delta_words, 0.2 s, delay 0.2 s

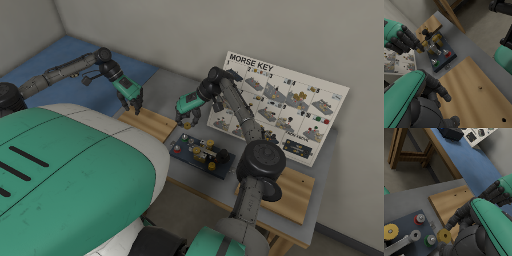R -11 739 636, 0 100 0, -100 0 -7, 10, tips 15 29 124, 15 65 125, 7 45 63, -10 43 56, -22 42 51. L -223 756 721, -1 100 0, -87 0 50, 15, tips 15 -25 124, 15 -68 126, 6 -43 74, -10 -40 66, -21 -39 59. Base. Camera 849, 0 77 64, 100 -1 0

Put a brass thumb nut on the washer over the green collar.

R left 10 down 29 away 4 ccw 1 close 10t501512497i501489496m500500500r500500500l501499500 L right 0 close 1t500500500i500500500m500500500r500500499l500500500 B500500500
